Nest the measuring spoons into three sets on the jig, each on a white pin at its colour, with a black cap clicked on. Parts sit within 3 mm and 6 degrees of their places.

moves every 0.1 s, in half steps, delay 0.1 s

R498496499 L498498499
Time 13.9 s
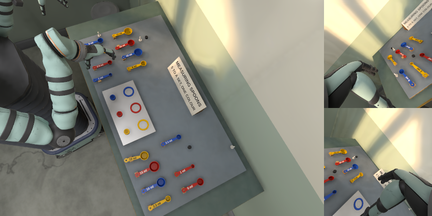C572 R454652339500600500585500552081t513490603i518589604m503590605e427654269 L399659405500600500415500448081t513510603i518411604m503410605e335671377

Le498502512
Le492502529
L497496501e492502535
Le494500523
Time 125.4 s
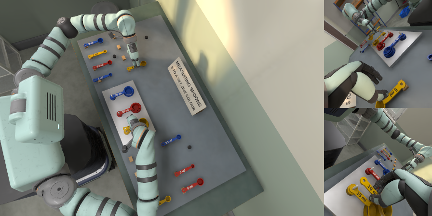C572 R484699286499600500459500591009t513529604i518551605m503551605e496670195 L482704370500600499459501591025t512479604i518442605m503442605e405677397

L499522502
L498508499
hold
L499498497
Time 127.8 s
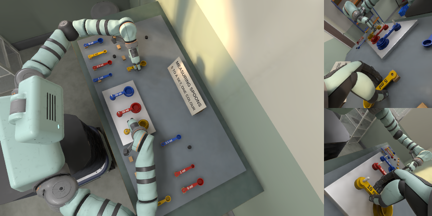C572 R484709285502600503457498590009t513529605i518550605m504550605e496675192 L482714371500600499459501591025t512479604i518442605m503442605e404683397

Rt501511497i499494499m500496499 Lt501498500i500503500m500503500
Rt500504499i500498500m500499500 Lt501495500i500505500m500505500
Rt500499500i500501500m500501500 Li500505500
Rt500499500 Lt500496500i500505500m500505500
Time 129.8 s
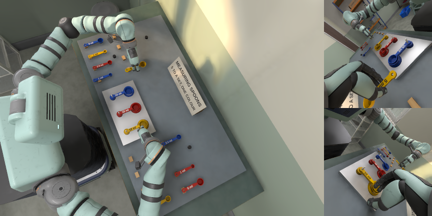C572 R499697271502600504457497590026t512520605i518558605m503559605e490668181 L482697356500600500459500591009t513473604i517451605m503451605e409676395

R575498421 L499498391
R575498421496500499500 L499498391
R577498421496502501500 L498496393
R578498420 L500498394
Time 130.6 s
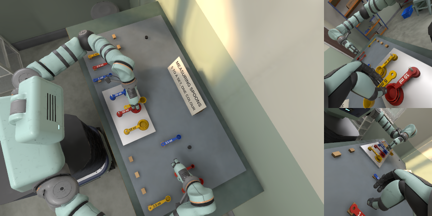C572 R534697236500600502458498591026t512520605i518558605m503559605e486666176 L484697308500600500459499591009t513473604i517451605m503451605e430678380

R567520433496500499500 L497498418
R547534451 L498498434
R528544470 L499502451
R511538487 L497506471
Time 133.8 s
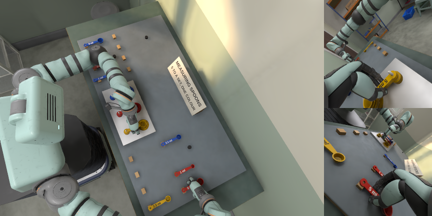C572 R550714220500600500459500591013t512527605i518552605m503553605e492673184 L484708285500600497460502592013t513475604i518449605m503449605e440686368

Rt501504498i500498499m500499499 Lt500505500i500493500m500494500
Rt501509497i499495498m500498499 Lt500503500
Rt502514495i499492497m501496498 Lm500496500
Rt501515495i499491497 Lt500501500
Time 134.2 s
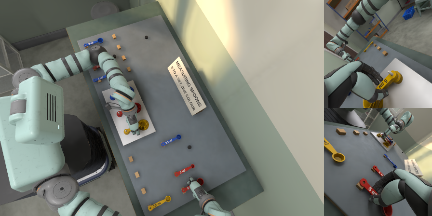C572 R550714220500600500459500591011t512527605i518551606m503551606e492673184 L484708285500600497460503592021t513478604i518445605m503445605e440686368

R495490502i499490497m500495498 L497490501
R495480502 L497478501
R494460504 L493464508
R491436507 L486452522
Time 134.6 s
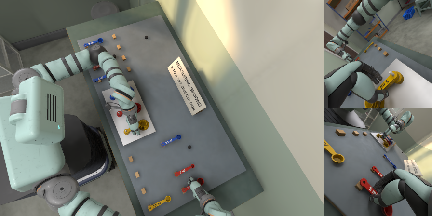C572 R550713220500600500459500591009t512529605i517550606m503551605e492672184 L484706285500600497460502592025t513479604i518442605m503442605e440685368

R480426520 L473454546
R463432538 L462468571
R448450556 L454484588
R436472571 L449492594
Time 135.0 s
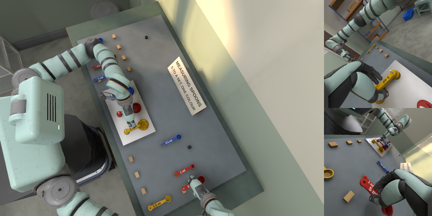C572 R547699224500600500459500591009t512529605i517550606m503551605e490666182 L479698295501600497460503591025t513479604i518442605m503442605e435681375

R429488579e489502483 L448498596
R427496580e496504492 L448498596
R429498581e502508501 L448498596
R429498581e504506506 L448498596504500501500
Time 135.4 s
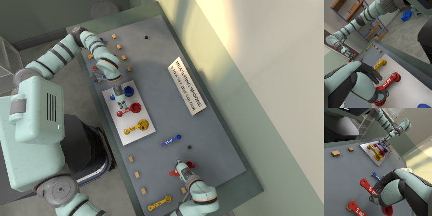C572 R534696238500600499459501591009t512529605i517550606m503551605e487666178 L469697313501600497460503591025t513479604i518442605m503442605e417682390

R429498581 L450500597e407496539
R429498581 L448498596
R428500583 L448498596
R429498581 L450498597
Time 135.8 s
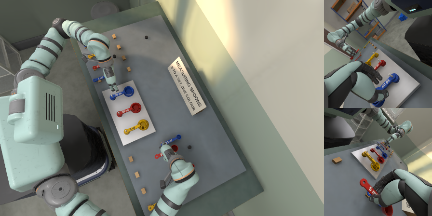C572 R517696258500600499459501591009t512529605i517550606m503551605e489667179 L457697337501600498459502591025t513479604i518442605m503442605e395680400

R429496581 L451498595
R429496581 L449498594
R429498579 L448500596
R429498579 L448500598
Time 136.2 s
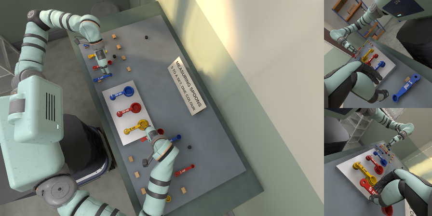C572 R501696276500600499459501591009t512529605i517550606m503551605e494669188 L446697358501600498459502591025t513479604i518442605m503442605e372672402

R429498579 L447498596503500503500
R432498578 L447498594e460370445
R436498571 L445498593
R444498563 L445496593
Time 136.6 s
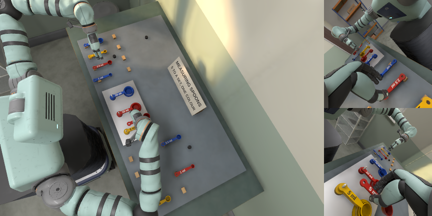C572 R486696294500600499459501591009t512529605i517550606m503551605e499670203 L436698379500600498459501591025t513479604i518442605m503442605e357647392

R451500553 L449506590502500501500
R462504542 L453518585
R473508527 L461530569
R488510510 L472542543
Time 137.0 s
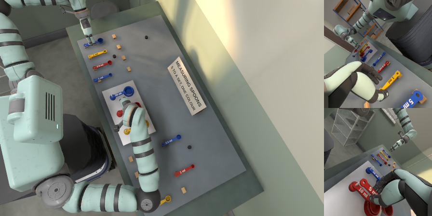C572 R475696306500600499459501591009t512529605i517550606m503551605e501671217 L425699399501600499459501591025t513479604i518442605m503442605e355641388

R496508501 L484542520
L494530504
R499498497 L497514497
L497504497
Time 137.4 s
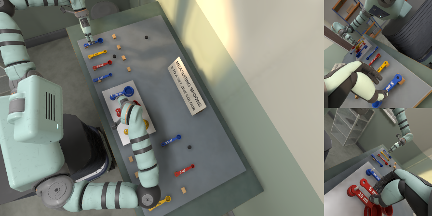C572 R473699308500600500459500591009t512529605i517550606m503551605e501672218 L422708406500600499459501591025t513479604i518442605m503442605e356645391

hold
hold
hold
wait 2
R502498494 L498494493
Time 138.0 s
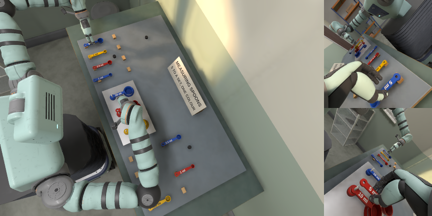C572 R474698308500600500459500591009t512529605i517550606m503551605e501672218 L422709406500600499459501591025t513479604i518442605m503442605e356645391

hold
Rt500514495i500490496 L498496495
R499496497
hold
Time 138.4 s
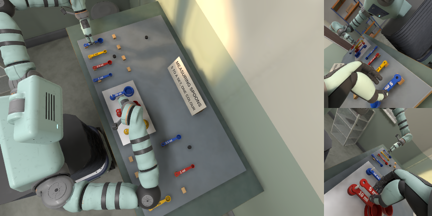C572 R474699307500600500459500591009t511529605i517550605m503551605e501672218 L422709405500600499459500591025t513479604i518442605m503442605e356645391

hold
R499502497502502501500 L497502497
R499508496t502514495i500492497 L497510497
R499518496504504501500 L497516497
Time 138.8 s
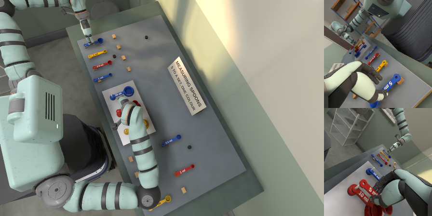C572 R474699307500600500459499591009t511528605i517549605m503551605e501672218 L422710405500600499459500591025t513479604i518442605m503442605e356645391

R499528497504506499500 L497520497
R499528497504504499500 L499516496
R499524497 L499508496
R497518497 L497502497
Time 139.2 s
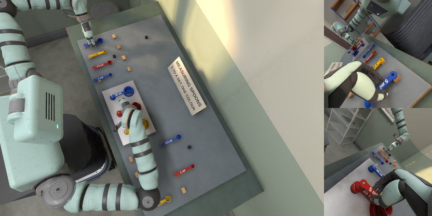C572 R474705307499600503462497593009t511528604i518550605m503551605e501676215 L422714405500600499459501591025t513479604i518442605m503442605e356647392

R497510497
R499502497t503514495m501494497
hold
R499498497
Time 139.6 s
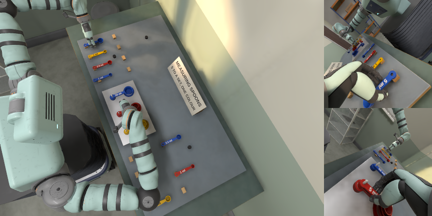C572 R474708307499600503462497592009t511528604i518550605m503551605e501678215 L422715405500600499459501591025t513479604i518442605m503442605e356647392

hold
Rt502513496i499493497m500495498 Lt500499500i500501500m500501500
Rt501506499i500497499m500498499 Lt500495500i500505500m500505500
Rt500499500i500501500m500501500
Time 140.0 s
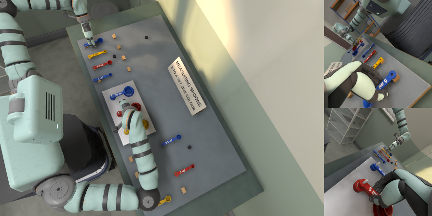C572 R474708307499600503462497592009t512528604i518550605m504550605e501678215 L422715405500600499459501591025t513479604i518442605m503442605e356647392

Lt500495500i500506500m500505500
Rt500499500i500502500m500502500 Lt500496500i500506500m500505500
Rt500498500i500502500m500502500 Lt500496500i500506500m500505500
Rt500496500i500504500m500504500 Lt500498500i500506500m500505500
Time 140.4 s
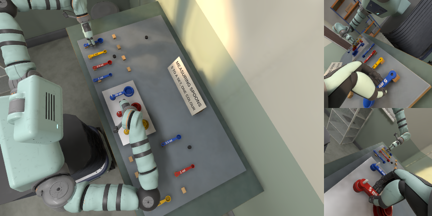C572 R474708307499600503462497592013t512526605i518551605m504552605e501678215 L422715405500600499459501591013t513474604i518448606m503448605e356647392

Rt500494500i500506500m500505500 Lt500497499i500503499m500501499
Rt501496500 Lt501491497i500505497m500502498
Lt501485495i499507496m500503498
Li499508497
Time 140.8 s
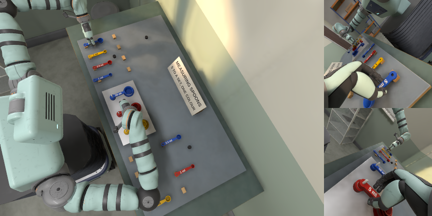C572 R474708307499600503462497592023t512521605i518557605m504557605e501678215 L422714405500600499459501591011t513474605i518451606m503450605e356647392

hold
Li500509497m501504498
R499490497 L499488497
R499478497 L499474497
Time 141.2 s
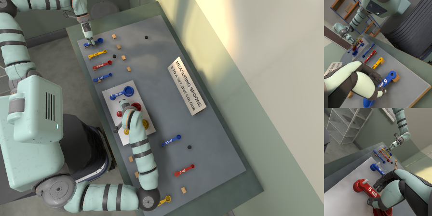C572 R474708307499600503462497592024t513521605i518558605m504558605e501678215 L422714405500600499459501591009t512472604i518451605m503450605e356647392

R503462486 L499452491
R508450471 L504432482
R518456445 L516430461
R529472419e486480421 L529442438
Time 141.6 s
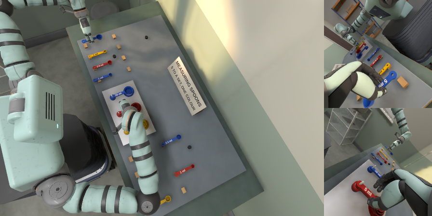C572 R475700303500600503462497592024t513521605i518558605m504558605e501675213 L423703403500600500459500591009t512472604i518451605m504450605e356643389

R534486404497498501500 L540462419e502508505
R536494398 L548482409e508526518
R535498398 L549496405e518548532
R535500398 L548500402e528612557
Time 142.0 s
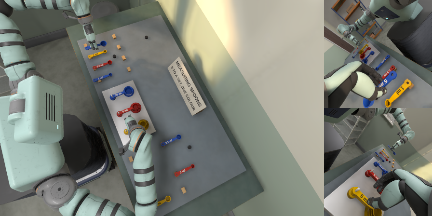C572 R483697282499600503461497592024t513521605i518558605m504558605e496671192 L433697385499600500459499591009t512472604i518451605m504450605e356642389

R536498398496498499500 L549498405e550660569
R536498398 L550498407t502487496e577644553
R536498400 L553498400e599598527
R537500396 L553498400
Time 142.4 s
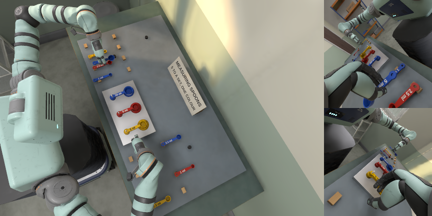C572 R491697260500600502461498592024t513521605i518558605m504558605e483666172 L444698365499600500459500591009t513472604i518451605m504450605e366668400

R536498394 L550494401
R535498396498498499500 L550498403
R535498398496498501500 L547500411
R536498400 L544500420
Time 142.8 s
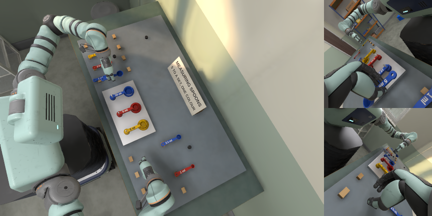C572 R500697238500600502460498592024t513521605i518558605m504558605e467656161 L456697343499600500459499591009t513472604i518451605m504450605e389679401

R536498398 L534498434
R535500398 L525500447
R531508403496498499500 L516504467
R531520409 L508508484
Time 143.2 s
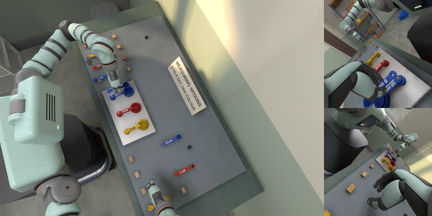C572 R507697219499600501460498592024t513521605i518558605m504558605e458649158 L463697330500600500459500591009t513472604i518451605m504450605e405682396

R523534430 L502506494
R514546456
R506540479 L497498501
R501526492
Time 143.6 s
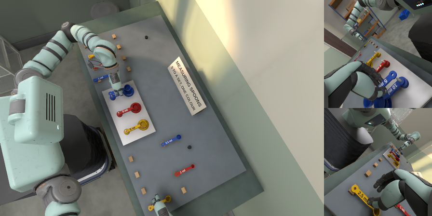C572 R513706203499600500459499591024t513521605i518558605m504558605e458648158 L464699328500600500459500591009t513472604i518451605m504450605e407683395

R496512499
hold
Lt503487496
hold
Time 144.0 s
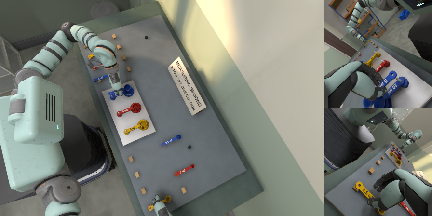C572 R513709202500600500459500591024t513521605i518558605m504558605e458649158 L464699328500600500459500591009t513472604i518451605m504450605e407683395

hold
hold
L497498501
R497496503 L497498503
L497498503
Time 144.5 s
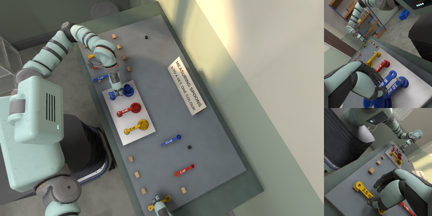C572 R513709202500600500459500591024t513521605i518558605m504558605e458649158 L464699328500600500459500591009t514472604i518451605m504450605e407683395

hold
hold
R497506501 L497504501
R497514501 L500512500
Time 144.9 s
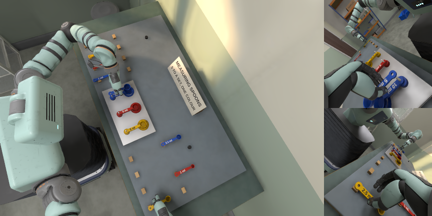C572 R513709203500600500459500591024t513521605i518558605m504558605e458649158 L464699329500600500459500591009t514472604i518451605m504450605e407683396

R496518501 L500522500
R496518501 L497528501497502501500
R497514501 L497526501
R497506501 L497522501
